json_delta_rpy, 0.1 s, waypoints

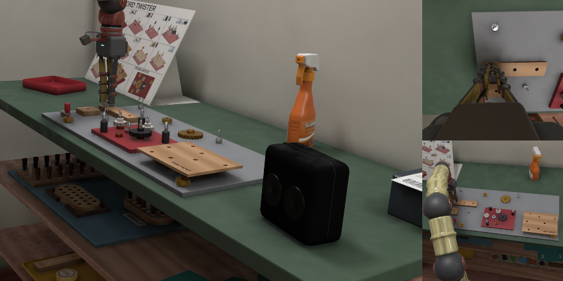R 628 383 57, -1 -1 -100, 20 -98 0, 14. Base. Camera 68 -1362 435, 44 86 -26, 89 -44 7

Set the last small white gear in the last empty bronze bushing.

{"arm": {"position": {"x": 0.3, "y": -0.5, "z": 33.8}, "rotation": {"roll": 0.0, "pitch": -0.3, "yaw": 0.5}, "grip": 0.06}, "base": {"forward": -0.6, "left": 0.5, "turn_left": 0.0}}
